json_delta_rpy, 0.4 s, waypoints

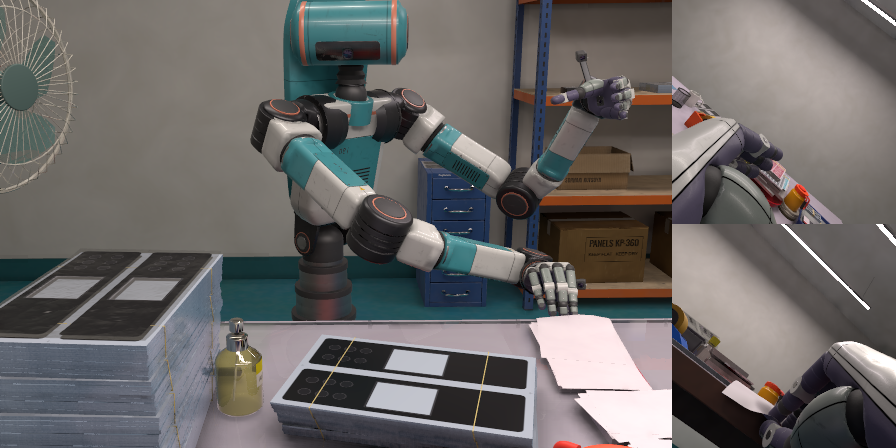R 707 -117 -6, 59 -64 -50, 34 -37 87, 0, tips 21 43 121, 21 57 122, 4 57 123, -13 58 119, -27 60 108. L 623 55 331, -10 -99 -8, -98 11 -19, 93, tips 15 10 122, 21 -103 119, 4 -105 123, -13 -106 119, -28 -102 98. Camera 1202 -1117 428, -69 67 -25, 70 72 -1

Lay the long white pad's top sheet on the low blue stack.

{"right": {"position": {"x": 4.2, "y": -5.2, "z": 43.5}, "rotation": {"roll": 0.1, "pitch": -0.1, "yaw": 0.0}, "thumb": {"thumb_x": 0.3, "thumb_y": 1.7, "thumb_z": -0.7}, "index": {"index_x": 0.0, "index_y": 1.0, "index_z": 0.0}, "middle": {"middle_x": 0.0, "middle_y": 0.0, "middle_z": 0.1}, "ring": {"ring_x": 0.0, "ring_y": -0.1, "ring_z": 0.0}, "little": {"little_x": 0.1, "little_y": -0.1, "little_z": 0.1}}, "left": {"position": {"x": 0.0, "y": -0.1, "z": 0.1}}}
